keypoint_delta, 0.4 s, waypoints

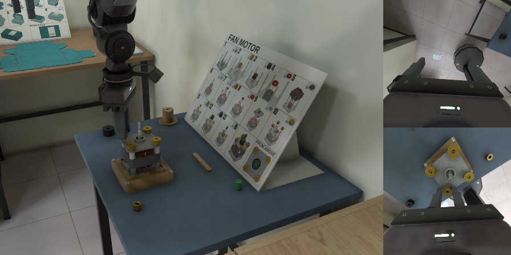R -160 431 825, 0 100 0, -12 0 -99, 26. L -515 237 1242, 0 100 0, 66 0 -76, 110. Base. Camera 546, 0 46 89, 100 0 0

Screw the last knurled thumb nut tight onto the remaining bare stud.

R500500500497500474502500526 L500500500500500500500500500 B500500500
